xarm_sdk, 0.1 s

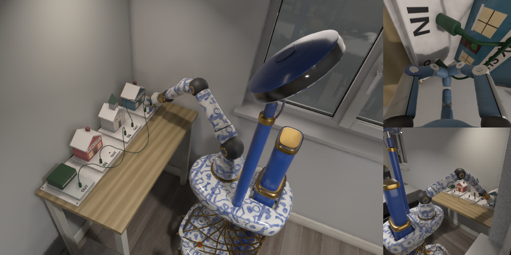R 723 -302 60, 69 -29 -66, 60 -28 75, 0, tips 0 -6 130, 8 4 134, -8 4 133. Base. Camera -134 962 1277, 29 -67 -68, -88 -47 9
arm.set_servo_cartesian([722.9, -302.3, 60.1, 131.3, -1.0, 66.1])
arm.set_gripper_position(0)
arm.move_thumb(0.0, -6.2, 129.6)
arm.move_index(8.1, 3.6, 133.7)
arm.move_middle(-8.2, 3.9, 133.4)
base.move(0.0, 0.0, 0.0)

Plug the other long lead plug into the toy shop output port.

arm.set_servo_cartesian([722.8, -301.3, 56.9, 131.7, -1.0, 66.2])
arm.set_gripper_position(50)
arm.move_thumb(0.0, 2.7, 122.5)
arm.move_index(-14.8, -8.7, 112.5)
arm.move_middle(14.3, -8.3, 113.0)
base.move(0.1, -0.1, 0.0)
